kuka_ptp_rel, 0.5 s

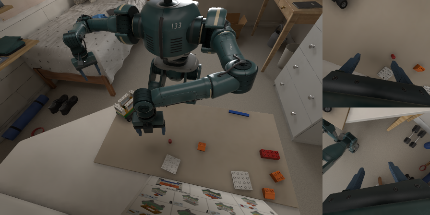R joints 119 105 -111 136 -90 100 -18, 259 -391 131, 0 0 -100, 77 -63 0, 69. L joints 94 20 -97 86 -86 84 -95, 490 55 102, 0 0 -100, -33 94 0, 88. Torso joints 308. Base. Camera 744 226 653, -56 -25 -79, -32 95 -7

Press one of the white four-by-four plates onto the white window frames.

R: PTP_REL {A1 -0.01, A2 0.04, A3 -0.01, A4 -0.04, A5 -0.02, A6 -0.02, A7 -0.07}
L: PTP_REL {A1 -2.43, A2 5.27, A3 -0.21, A4 -9.61, A5 -1.34, A6 -1.01, A7 -33.98}
